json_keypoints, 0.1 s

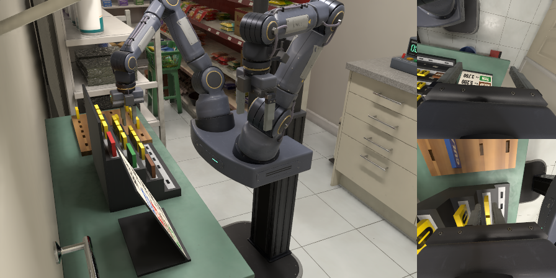R 408 -173 147, 0 0 -100, -99 10 0, 26. L 241 361 331, 0 0 -100, 0 100 0, 110. Base. Camera 788 1098 724, -44 -78 -45, -87 49 0
{"right": {"points": [408.3, -173.2, 267.1, 431.3, -175.7, 147.2, 385.6, -170.9, 147.1]}, "left": {"points": [240.8, 360.7, 450.7, 240.6, 425.7, 330.7, 240.6, 295.7, 330.7]}, "base": [0.0, 0.0, 0.000]}

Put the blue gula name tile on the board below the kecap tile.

{"right": {"points": [411.0, -210.3, 273.5, 433.9, -212.8, 153.5, 388.3, -207.9, 153.5]}, "left": {"points": [240.6, 360.5, 450.7, 240.4, 425.6, 330.8, 240.4, 295.6, 330.7]}, "base": [-0.1, -0.2, 0.000]}
